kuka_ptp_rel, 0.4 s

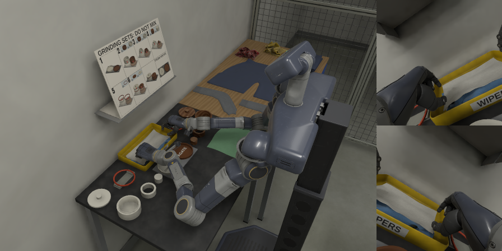R joints 36 35 -72 79 -19 -34 62, 658 -110 68, 55 12 -83, 84 0 55, 15, tips 15 26 125, 15 68 126, 6 44 74, -10 40 66, -21 39 60. L joints 39 48 -90 78 -19 -35 84, 659 102 68, 54 -17 -82, -84 0 -55, 15, tips 15 -26 125, 15 -67 126, 7 -44 74, -10 -40 66, -21 -39 60. Torso joints 603. Base. Camera -92 982 1170, 38 -68 -63, -87 -49 1

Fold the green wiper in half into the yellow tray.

R: PTP_REL {A1 3.18, A2 -1.73, A3 -2.00, A4 4.81, A5 1.46, A6 -2.76, A7 -2.90}
R: GRIP(14.8)
L: PTP_REL {A1 2.99, A2 0.26, A3 -2.79, A4 4.92, A5 1.59, A6 -2.97, A7 -1.16}
L: GRIP(15.1)
SET_torso({t1 1.2})
